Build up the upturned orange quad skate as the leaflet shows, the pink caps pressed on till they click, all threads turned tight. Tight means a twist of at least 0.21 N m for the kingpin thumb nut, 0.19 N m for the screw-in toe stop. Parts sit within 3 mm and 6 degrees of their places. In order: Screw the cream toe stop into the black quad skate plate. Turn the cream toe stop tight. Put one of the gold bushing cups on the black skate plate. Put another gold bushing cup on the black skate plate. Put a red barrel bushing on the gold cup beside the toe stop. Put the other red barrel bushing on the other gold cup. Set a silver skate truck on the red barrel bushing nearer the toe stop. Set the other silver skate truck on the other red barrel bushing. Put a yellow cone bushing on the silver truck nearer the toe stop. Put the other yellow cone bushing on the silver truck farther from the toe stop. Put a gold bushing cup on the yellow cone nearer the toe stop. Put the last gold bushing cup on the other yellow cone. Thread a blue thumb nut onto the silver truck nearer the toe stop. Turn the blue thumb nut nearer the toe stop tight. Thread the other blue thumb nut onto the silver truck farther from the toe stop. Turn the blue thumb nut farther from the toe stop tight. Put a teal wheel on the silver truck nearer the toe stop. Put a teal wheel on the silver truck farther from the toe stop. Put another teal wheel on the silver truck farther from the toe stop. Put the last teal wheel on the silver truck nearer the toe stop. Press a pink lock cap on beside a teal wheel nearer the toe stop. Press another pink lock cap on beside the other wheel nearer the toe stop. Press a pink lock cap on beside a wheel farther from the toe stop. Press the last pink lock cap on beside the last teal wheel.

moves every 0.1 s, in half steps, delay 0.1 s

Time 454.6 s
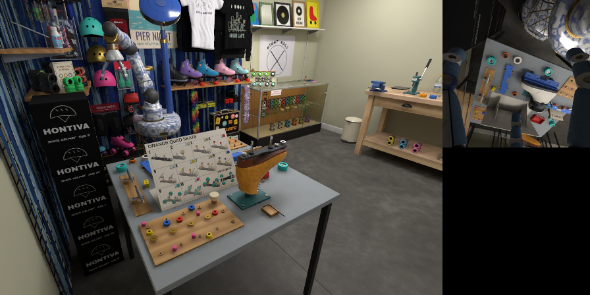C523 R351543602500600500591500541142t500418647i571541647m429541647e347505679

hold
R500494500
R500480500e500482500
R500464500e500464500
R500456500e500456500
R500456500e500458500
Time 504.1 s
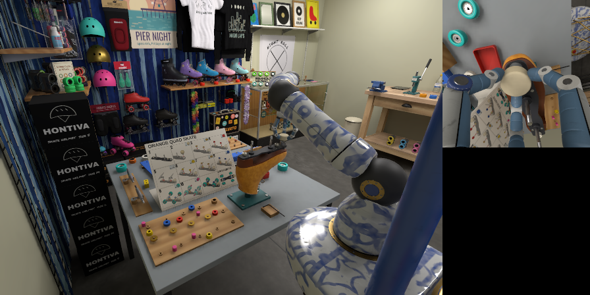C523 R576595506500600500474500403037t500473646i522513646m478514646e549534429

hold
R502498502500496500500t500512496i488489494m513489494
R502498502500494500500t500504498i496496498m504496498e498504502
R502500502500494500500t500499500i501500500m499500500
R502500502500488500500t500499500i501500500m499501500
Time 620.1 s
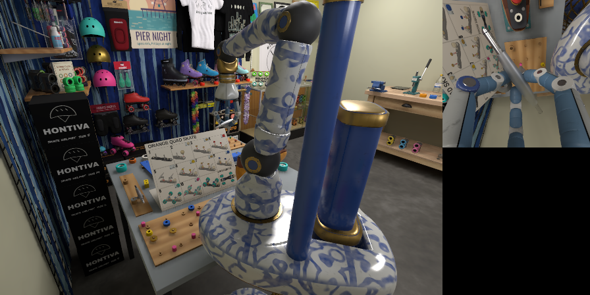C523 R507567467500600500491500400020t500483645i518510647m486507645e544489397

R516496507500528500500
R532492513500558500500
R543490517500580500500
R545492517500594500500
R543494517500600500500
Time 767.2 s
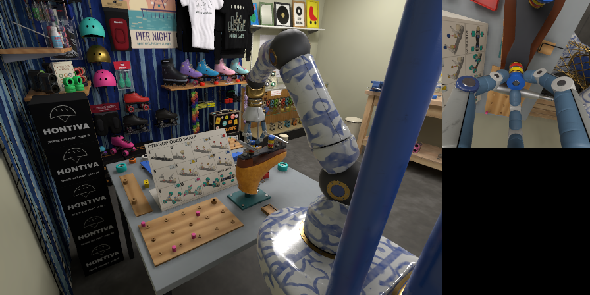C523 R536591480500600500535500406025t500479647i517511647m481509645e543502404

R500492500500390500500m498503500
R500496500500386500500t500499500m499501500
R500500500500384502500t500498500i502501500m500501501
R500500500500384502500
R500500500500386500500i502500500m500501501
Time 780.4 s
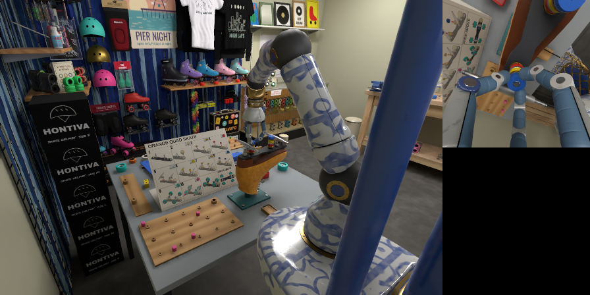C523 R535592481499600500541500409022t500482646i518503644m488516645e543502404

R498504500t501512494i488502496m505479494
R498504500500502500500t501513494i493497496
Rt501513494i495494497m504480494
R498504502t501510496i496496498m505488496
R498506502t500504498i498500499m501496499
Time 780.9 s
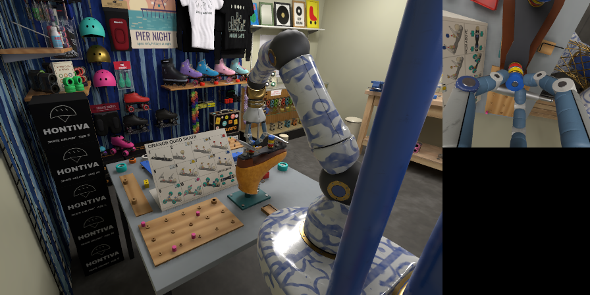C523 R536592480500600500530500405022t500480647i513512644m489515645e542503404

Rt500499500i500501500m499500500
Ri500501500m498500500
R498500502t500498500i501501500m497500501
R498484502t500498500i502502500m496500501
R498466500500492500500t500494500i506503501m492501502
R498450490500460500500t500489500i514505501m485504501
R495446480500424500500t500485500i518506502m482504501
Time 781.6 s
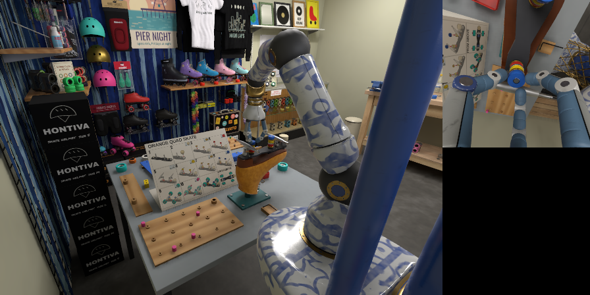C523 R535589480500600500532500405030t500476647i516515645m485516645e543502403

R491458468500406500500t500483500i519507502m481505501
R487474462500402500500t500487500i514506501m486504501
R485486460500398500500i508503500m491503500
R485492458500396500500
R485498458500396500500
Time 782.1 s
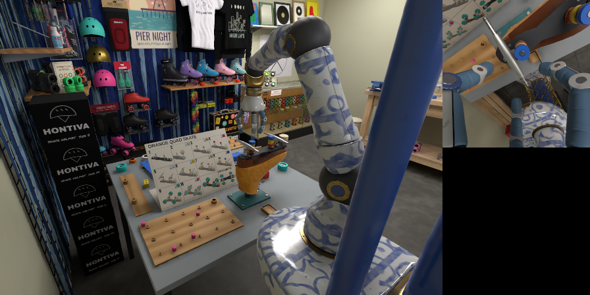C523 R532579472500600500592500461073t500455647i539523647m462522647e551496396

R485502458500398500500
R485504460498400500500
R483508461498400500500
R483510461498398500500
R483512461498398500500
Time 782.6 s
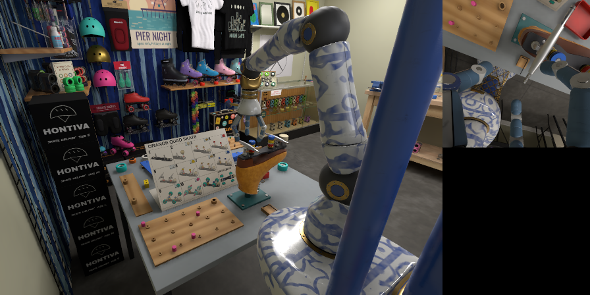C523 R528580461500600500584499554076t500454647i540523647m460523647e557492390

R483514463500400502500
R483516463500400502500
R481516465498398500500
R481518465498398500500
R481522467500398500500
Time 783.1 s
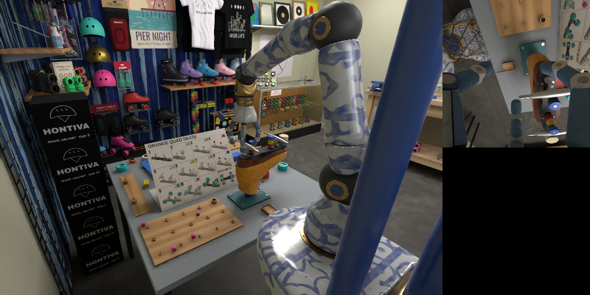C523 R522584451500600500504500600076t500454647i540523647m460523647e560491386

R483522467500398500500
R481524467500400500500
R481526467498400500500
R481526469498398500500
R479528469500396502500
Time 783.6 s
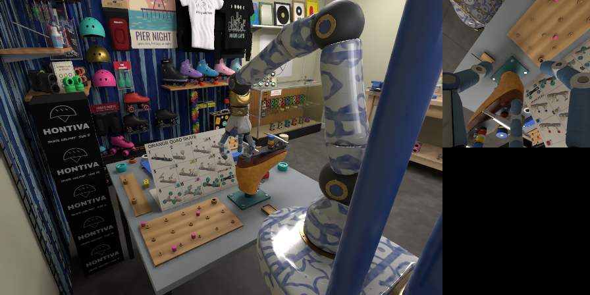C523 R517590442500600500421500561076t500454647i540523647m460523647e560491384

R479530469500396502500
R479532467500396500500
R477536467500398500500
R477540465500402500500
R477538463498414500500
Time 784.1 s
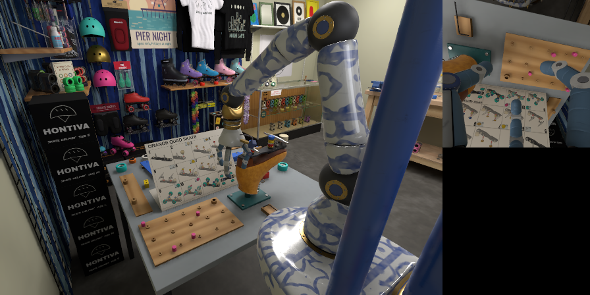C523 R510599433500600500405500468076t500454647i540523647m460523647e558491385

R481534465498430500500
R489520478500460502500
hold
hold
hold
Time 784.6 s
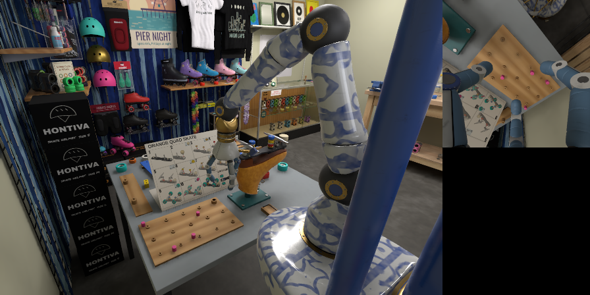C523 R506606427500600500433500426076t500454647i540523647m460523647e555492387

hold
R500500500 B500499501
B499496502
B497493504
B496491506
B496489507
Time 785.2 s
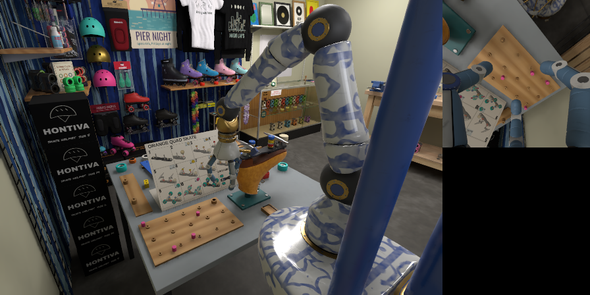C523 R507606427500600500433500426076t500454647i540523647m460523647e557492387

B495486509
B494483511
B493481512
B493478513
B492476515
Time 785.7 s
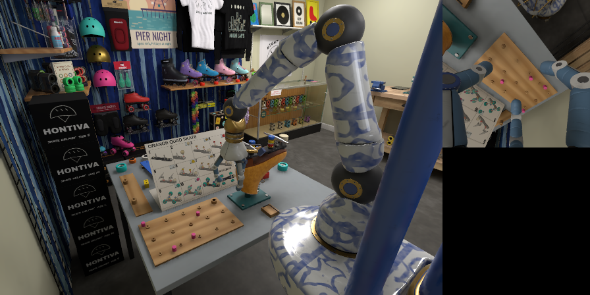C523 R513606426500600500436500423076t500454647i540523647m460523647e564492388

B491474517
B490471518
B489469519
B488467521
B488465522
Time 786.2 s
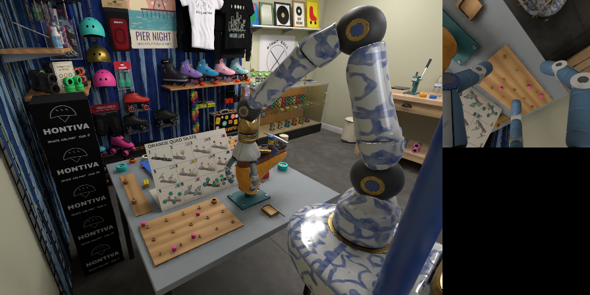C523 R524606425500600500441500419076t500454647i540523647m460523647e577492391

B487463523
R500500502 B487461524
B486459526
B486458527
B485456528
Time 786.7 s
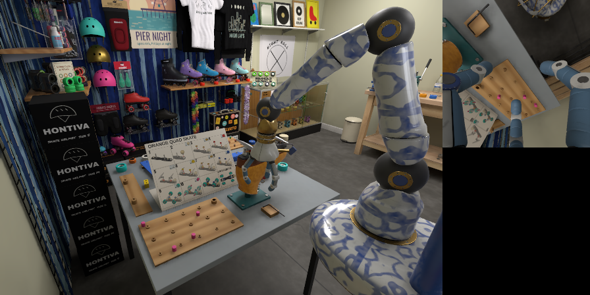C523 R539606425500600500448500414076t500454647i540523647m460523647e595492396

B485454529
B484453529
B484452530
B483451531
B483449532
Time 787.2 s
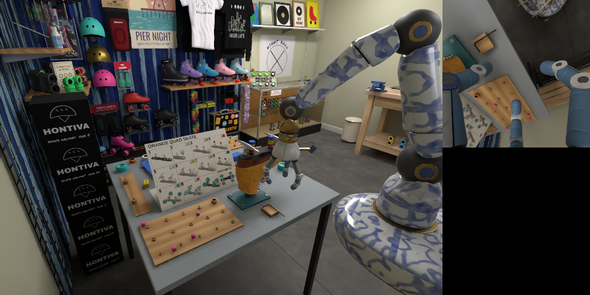C523 R557606427500600500458500409076t500454647i540523647m460523647e616492404

B483449532
B483449532
B482447533
B482447533
B482446534
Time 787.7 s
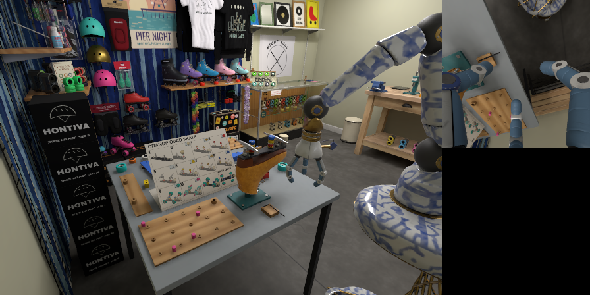C523 R577606431500600500470500405076t500454647i540523647m460523647e639492415

B482446534
B482446534
B482446533
B482446533
B482447533
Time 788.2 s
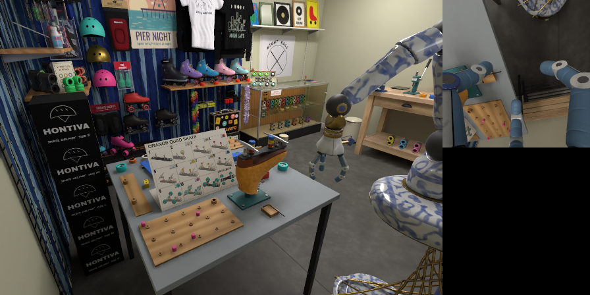C523 R598606438500600500482500402076t500454647i540523647m460523647e661492431

B483447534
B483447533
B483448532
B483449532
B483450532
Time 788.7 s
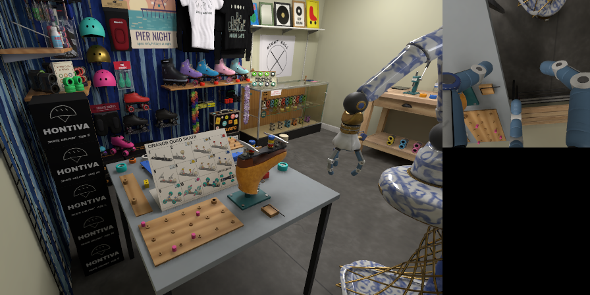C523 R617606448500600500495500400076t500454647i540523647m460523647e680492448

B483451531
B484453529
B485454529
B485456528
B485457527
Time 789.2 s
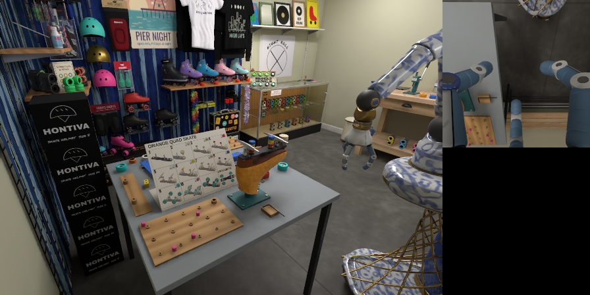C523 R633606458500600500506500400076t500454647i540523647m460523647e695492466

B485458526
B486460525
B487462524
B488464523
B489466521
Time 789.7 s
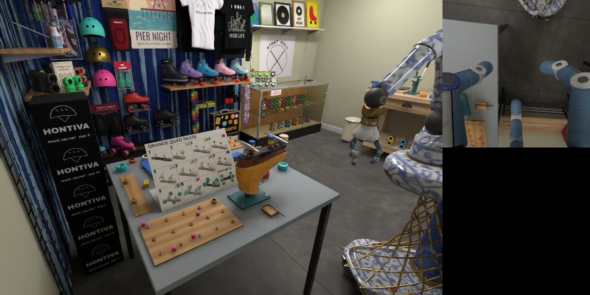C523 R646606469500600500516500401076t500454647i540523647m460523647e707492483

B489468520
B489470519
B490473517
B491475516
B492477514
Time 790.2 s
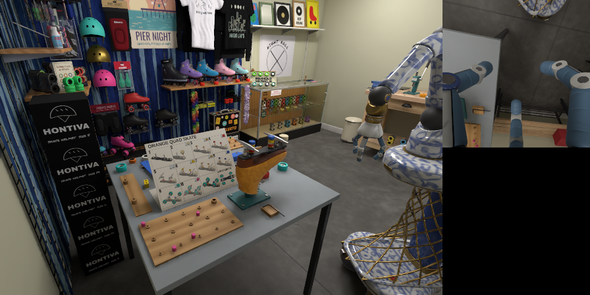C523 R655606478500600500523500403076t500454647i540523647m460523647e715492496

B493479513
B494482511
B495485510
B495487508
B496490507
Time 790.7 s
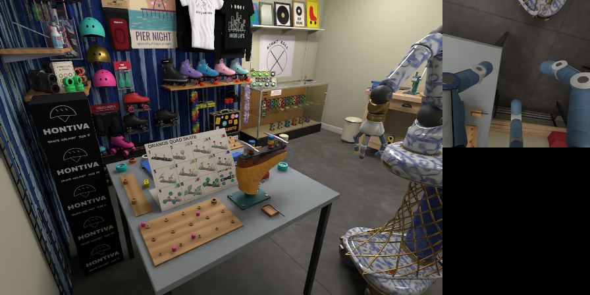C523 R660606484500600500528500404076t500454647i540523647m460523647e719492505

B497492505
B498495503
hold
hold
hold
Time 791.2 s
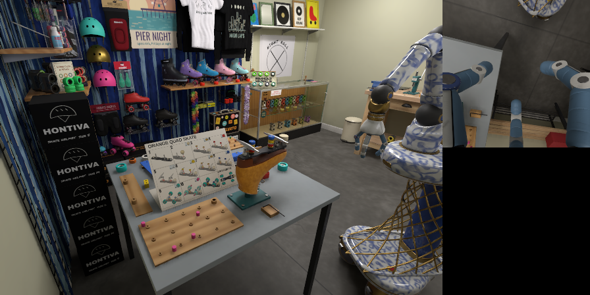C523 R662606486500600500529500404076t500454647i540523647m460523647e721492508

hold
hold
B501499500
B503495501
B507491503
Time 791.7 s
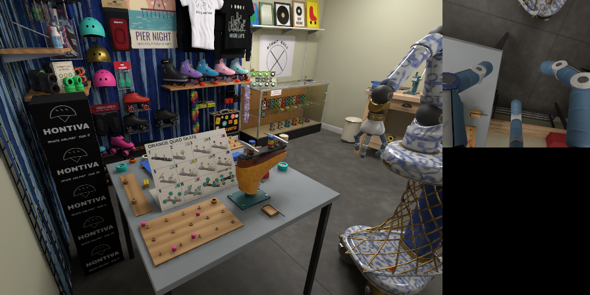C523 R661606486500600500529500404076t500454647i540523647m460523647e721492508

B510486505
B513482506
B516478507
B519474508
B522470509
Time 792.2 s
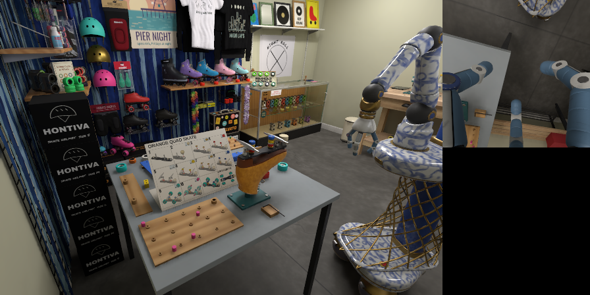C523 R655606493500600500532500405076t500454647i540523647m460523647e714492515

B525466510
B528463511
B530460512
B532457513
B535453515
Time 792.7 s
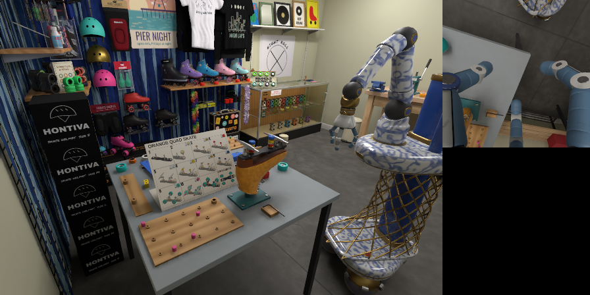C523 R640606508500600500535500406076t500454647i540523647m460523647e700492531

B537450515
B538448516
B540447516
B541445517
B543443518
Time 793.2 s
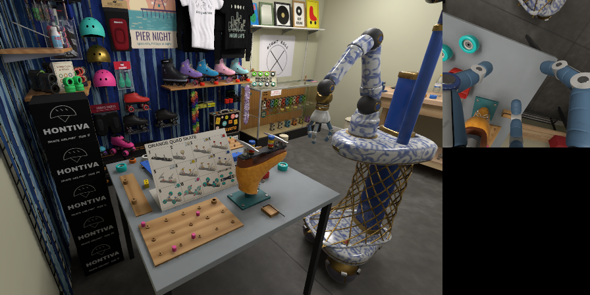C523 R619606527500600500541500409076t500454647i540523647m460523647e678492554

B543443518
B544442518
B544441518
B545440518
B545440518
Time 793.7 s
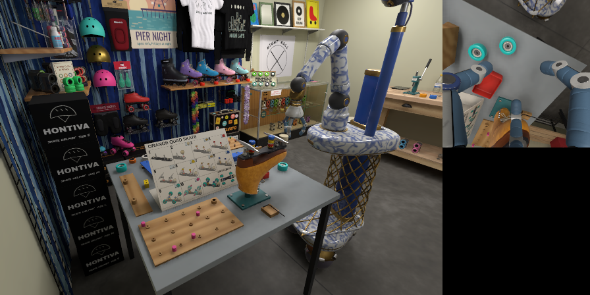C523 R593606548500600500547500412076t500454647i540523647m460523647e650492579

B544441518
B544442518
B543443518
B542444517
B540446517
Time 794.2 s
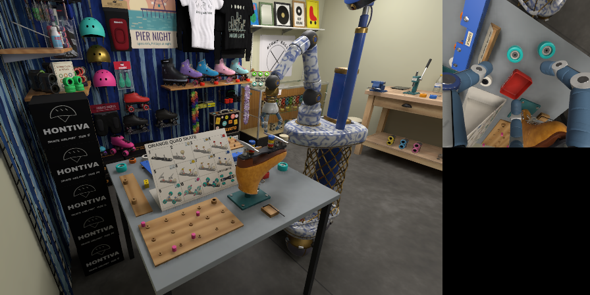C523 R566606568500600500553500415076t500454647i540523647m460523647e620492602

B539448516
B537450515
B535453515
B533456514
B531458513
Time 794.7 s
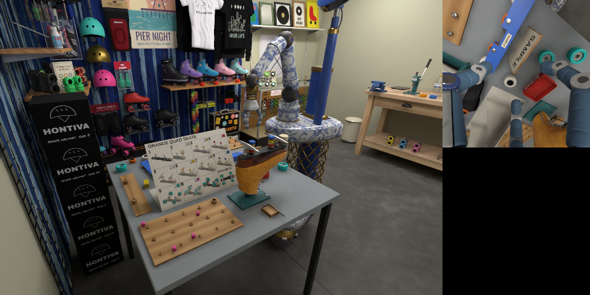C523 R542606583500600500558500419076t500454647i540523647m460523647e593492620

B529461512
B526465511
B523468509
B520472508
B518476507
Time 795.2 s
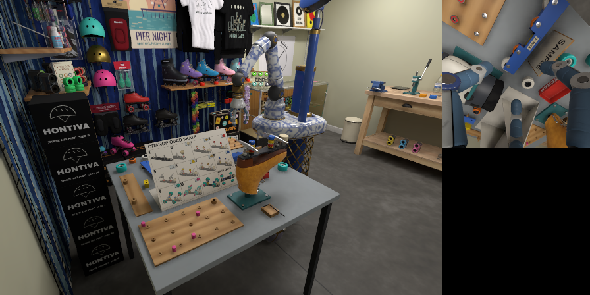C523 R524606592500600500561500421076t500454647i540523647m460523647e573492633

B515481506
B511485505
B508489504
B505493502
hold
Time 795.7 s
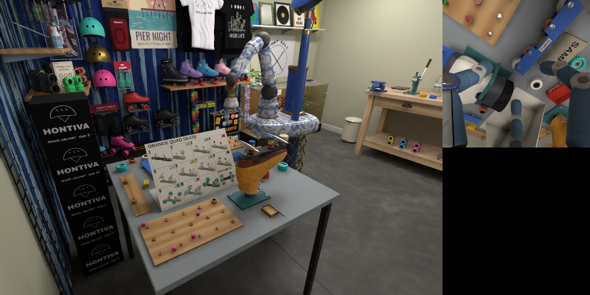C523 R516606596500600500563500422076t500454647i540523647m460523647e563492639

hold
R504500498
R516502491500502500500
R531506479500506500500
R555514464500512500500
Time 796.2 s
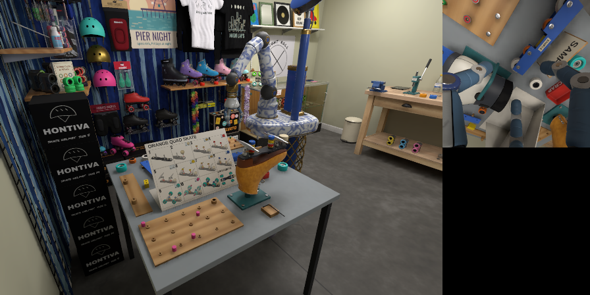C523 R518607595500600500562500421076t500454647i540523647m460523647e563492639

R576522450500518500500
R590532441500530500500
R598540435500540500500
R600548435500550498500
R600554435500558498500
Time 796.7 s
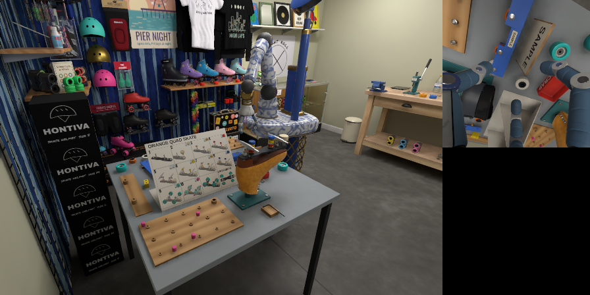C523 R540615579499600500539501408076t500454647i540523647m460523647e565494631

R596562437498566500500
R592570441498570500500
R578582449498566498500
R561588460498558498500
R537578477498542500500
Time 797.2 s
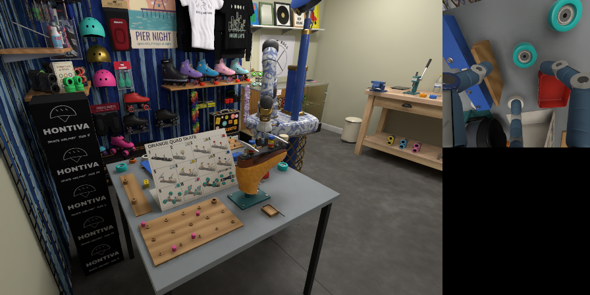C523 R563635563500600501480500402076t500454647i540523647m460523647e571503609

R516560491498524500500
R504532498
hold
R500500500500500500500
hold
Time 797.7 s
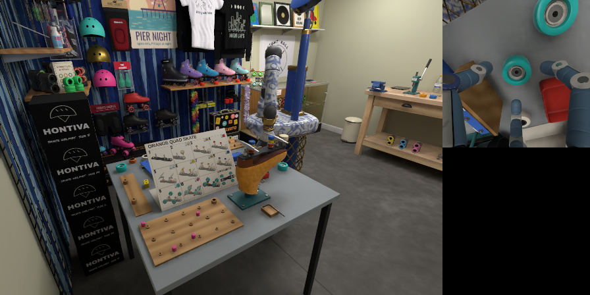C523 R567645560500600500465500406076t500454647i540523647m460523647e573511598

hold
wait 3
R498500502
hold
hold
hold
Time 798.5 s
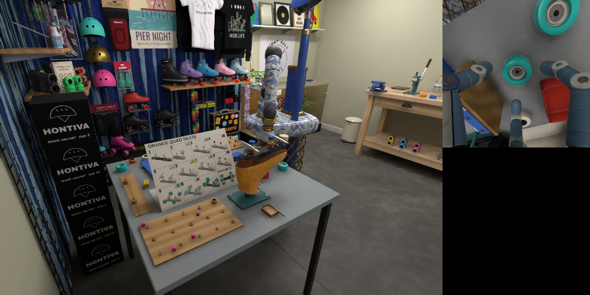C523 R566645561500600500465500406076t500454647i540523647m460523647e573511598

R494524496
R488548492
R490546494
R496530498
R500520500
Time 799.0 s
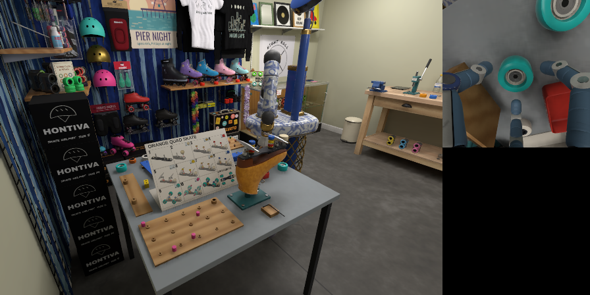C523 R564653560500600500465500406076t500454647i540523647m460523647e571516593

R500520500
R500518500
R500514500
R500508500
hold
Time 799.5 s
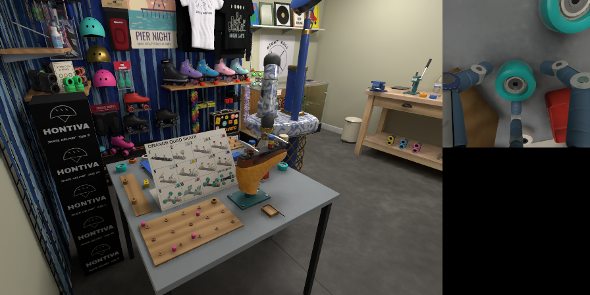C523 R564658560500600500465500406076t500454647i540523647m460523647e571520590

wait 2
Rt500505500i496498500m504498500
hold
Rt500505500i496498500m504498500
Rt500506500i496498500m504497500
Rt500506500i496497500m504497500
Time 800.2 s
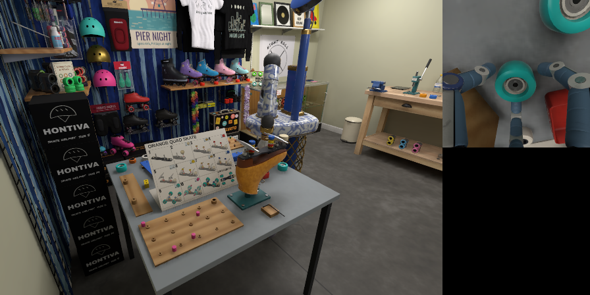C523 R564658560500600500465500406067t500460647i536521647m464521647e571520590

Rt500506500i496497500m504497500
Rt500506500i496497500m505498500
Rt500506500i495498500m505498500
Rt500500499i495498500m501500500
Rt500503499i499500499m501498499
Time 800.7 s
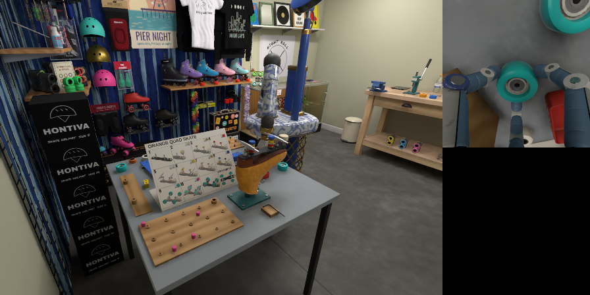C523 R564658560500600500465500406055t500467647i531518647m468519647e571520590

Rt500508498i493496498m508494498
Rt500513496i487493495m515491495
Rt500516495i483490494m519489493
Rt500515495
R500490500
